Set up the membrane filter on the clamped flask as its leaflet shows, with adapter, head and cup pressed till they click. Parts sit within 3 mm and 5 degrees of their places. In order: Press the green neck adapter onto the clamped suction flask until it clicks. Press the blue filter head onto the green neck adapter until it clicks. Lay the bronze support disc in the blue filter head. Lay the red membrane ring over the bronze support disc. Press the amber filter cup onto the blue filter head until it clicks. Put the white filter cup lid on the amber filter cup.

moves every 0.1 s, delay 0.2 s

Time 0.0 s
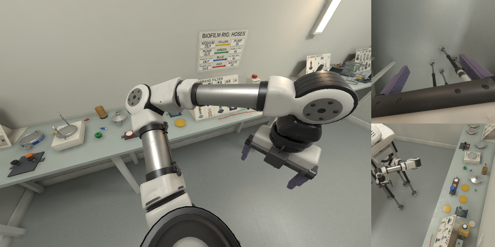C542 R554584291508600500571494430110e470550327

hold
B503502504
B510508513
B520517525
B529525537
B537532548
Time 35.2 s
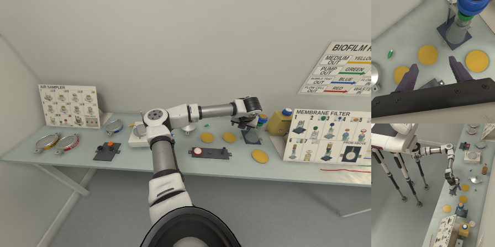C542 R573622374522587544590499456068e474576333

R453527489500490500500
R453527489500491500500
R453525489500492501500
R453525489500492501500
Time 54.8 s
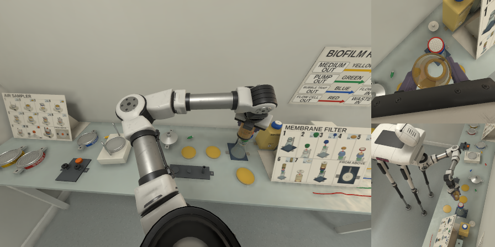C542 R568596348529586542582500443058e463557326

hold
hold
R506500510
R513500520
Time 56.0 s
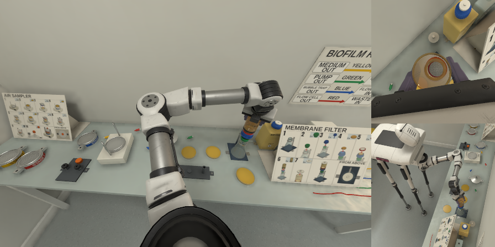C542 R580599361529586542582500443058e474559330

R500508500
R500507500
R500505500
hold
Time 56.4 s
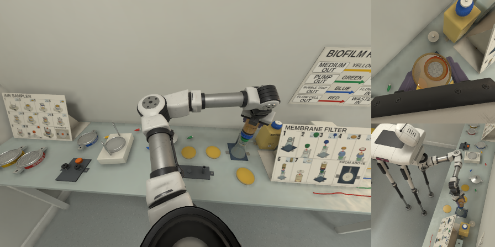C542 R580603361529586542582500443058e474561331

hold
hold
R499503500
R499507500
R500510501
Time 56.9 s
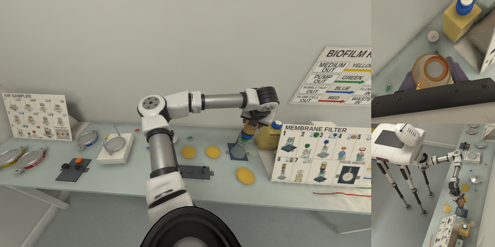C542 R580604361529586542582500443058e474561331

R501510501
R501510502
R501514503
R501516503
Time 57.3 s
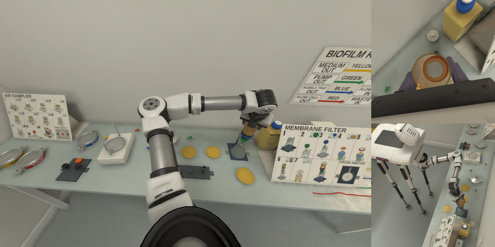C542 R580606362530586542582500443058e474563332

R502517504
R502517504
hold
hold
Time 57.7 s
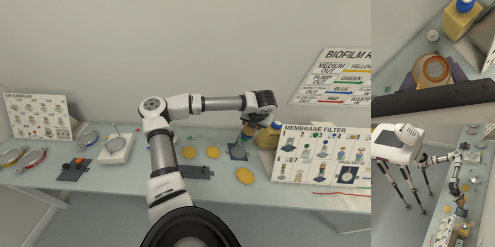C542 R580607362529586542582500443058e474563332

R501511503
R500505501
R500501500
R499498500
hold
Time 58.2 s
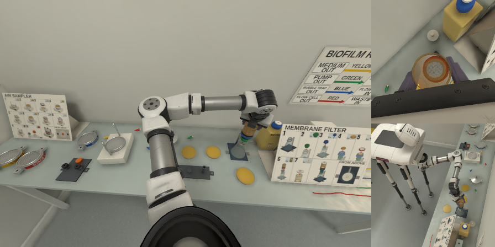C542 R580606361529586542582500443058e474563331

R500497499
hold
hold
R499497500500500500517
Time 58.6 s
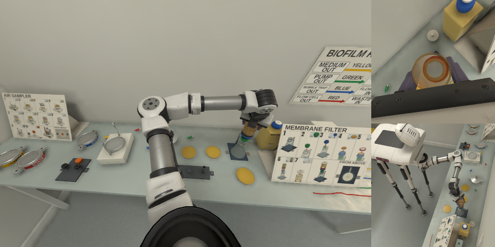C542 R580606361529586542582500443058e473562331

hold
hold
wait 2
R500502499
hold
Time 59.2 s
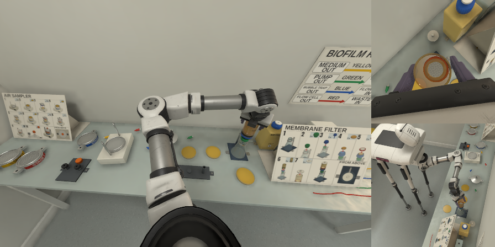C542 R580605361530586542582500443075e473562331

hold
hold
R496492495
R493482490
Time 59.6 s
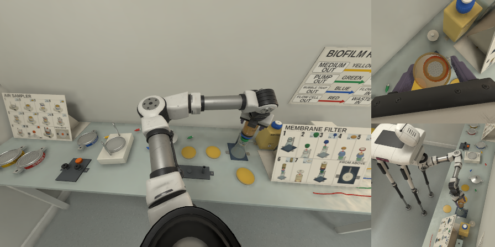C542 R580606361529586542582500443075e474562331

R491470488500503500500
R493465492499505501500
R502470507499507501500
R514481523499509501467
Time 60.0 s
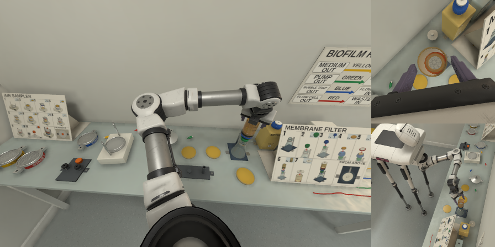C542 R577596357530586541580500440075e471559329

R523496534499511501500
R528510538499513501500
R528522537500514500500
R527529534500515500500
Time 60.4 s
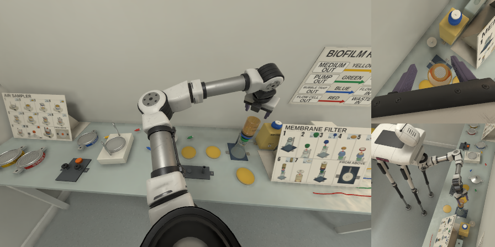C542 R583590367534587535571500430075e476557330

R526535530500515500500
R524539527500515500500
R521544523501516499500
R518546520501515499500
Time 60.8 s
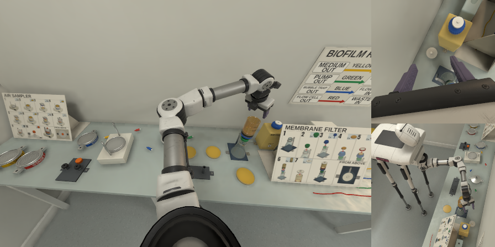C542 R595603381541588525554499416065e488566335

R515549516501514499500
R513550513501513498500
R509551510501512498500
R505551508501510499500
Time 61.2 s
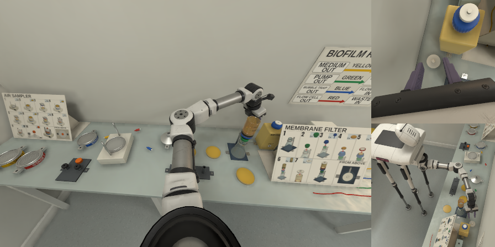C542 R602623389547587516534499406042e496579337

R503548505501508499500
R501542503501505499500
R500531501
R500520500
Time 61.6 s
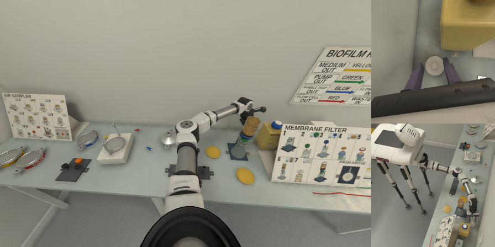C542 R605643392550586510521500402042e501592336

R500510500
hold
hold
hold
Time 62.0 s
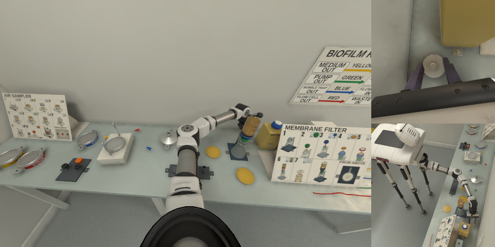C542 R605651393551586510520500402042e502597335

hold
R500505502
R501511503
R501513502
R500511501
R499508500
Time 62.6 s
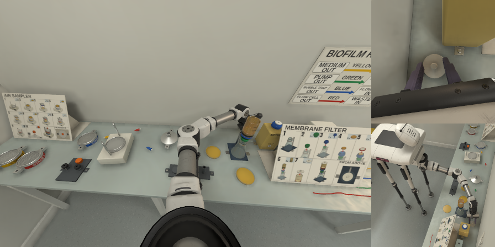C542 R605653393551586510520500402042e503598335

R500505500
hold
hold
R500500500500500500468
